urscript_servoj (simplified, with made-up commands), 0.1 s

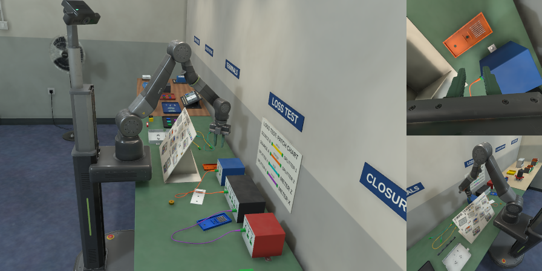R joints -14 43 90 0 48 -46, 549 51 175, 0 0 -100, 86 -50 0, 30. Torso joints 544. Base. Camera 115 -1559 923, 19 90 -39, 98 -18 6
servoj([-0.2387, 0.7445, 1.5682, -0.0045, 0.8319, -0.8006])
rq_move(185)
set_torso([0.544])
set_base([0.000, 0.000, 0.0000])

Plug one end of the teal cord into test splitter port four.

servoj([-0.3488, 0.7613, 1.5403, -0.0051, 0.8439, -0.8472])
set_base([0.000, 0.000, 0.0002])
